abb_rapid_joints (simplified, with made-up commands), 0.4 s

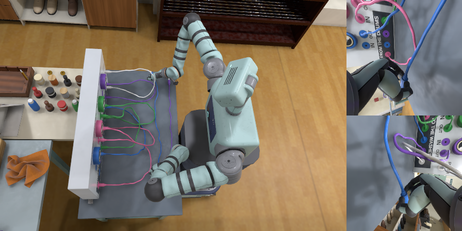R joints 65 90 -123 128 -2 -75 104, 339 -443 37, 25 -61 -75, 93 38 0, 5, tips 14 26 90, 15 50 91, 5 38 53. L joints 80 31 -120 128 89 -145 166, 322 196 40, 7 65 -75, -99 12 0, 5, tips 14 -26 90, 15 -50 91, 6 -38 52. Torso joints 282. Base. Camera 413 462 1382, -13 -42 -90, -99 4 12
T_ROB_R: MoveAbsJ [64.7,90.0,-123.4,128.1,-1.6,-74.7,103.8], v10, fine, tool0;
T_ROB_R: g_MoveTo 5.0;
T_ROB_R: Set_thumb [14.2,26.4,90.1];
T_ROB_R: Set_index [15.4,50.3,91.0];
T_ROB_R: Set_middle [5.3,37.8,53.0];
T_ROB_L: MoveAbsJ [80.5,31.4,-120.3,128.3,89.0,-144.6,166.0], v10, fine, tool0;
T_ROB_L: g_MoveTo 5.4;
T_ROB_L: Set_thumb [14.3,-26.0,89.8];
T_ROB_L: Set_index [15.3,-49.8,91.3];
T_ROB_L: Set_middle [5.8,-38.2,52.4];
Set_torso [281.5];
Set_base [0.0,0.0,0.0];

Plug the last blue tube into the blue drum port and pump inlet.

T_ROB_R: MoveAbsJ [66.9,101.9,-127.1,129.9,-29.5,-52.7,96.6], v150, fine, tool0;
T_ROB_R: g_MoveTo 0.0;
T_ROB_R: Set_thumb [15.2,32.4,88.1];
T_ROB_R: Set_index [16.5,45.2,89.1];
T_ROB_R: Set_middle [5.3,37.8,52.9];
T_ROB_L: MoveAbsJ [85.3,28.8,-121.5,130.7,90.6,-143.0,166.1], v60, fine, tool0;
T_ROB_L: g_MoveTo 0.0;
T_ROB_L: Set_thumb [14.8,-30.8,88.0];
T_ROB_L: Set_index [16.1,-45.1,89.2];
T_ROB_L: Set_middle [5.8,-38.2,52.3];
Set_torso [280.6];
